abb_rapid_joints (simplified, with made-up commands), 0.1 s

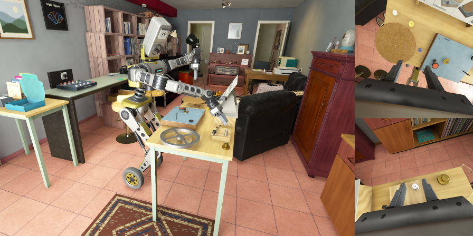R joints 89 30 -106 69 -116 43 50, 681 -182 120, 65 6 -76, 10 -100 0, 41. L joints 114 70 -87 125 -68 106 71, 320 270 293, 0 0 -100, 22 -98 0, 57. Torso joints 293. Base. Camera 837 -1321 581, -36 85 -37, 92 40 2
T_ROB_R: MoveAbsJ [89.0,29.6,-106.4,69.0,-116.3,43.0,50.5], v10, fine, tool0;
T_ROB_R: g_MoveTo 41.5;
T_ROB_L: MoveAbsJ [113.6,70.2,-86.7,125.3,-68.2,105.5,71.0], v10, fine, tool0;
T_ROB_L: g_MoveTo 57.4;
Set_torso [292.7];
Set_base [0.0,0.0,0.0];

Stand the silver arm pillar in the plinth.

T_ROB_R: MoveAbsJ [87.8,27.9,-106.3,66.1,-118.1,41.8,52.1], v150, fine, tool0;
T_ROB_L: MoveAbsJ [113.5,70.2,-86.8,125.4,-68.3,105.4,71.1], v10, fine, tool0;
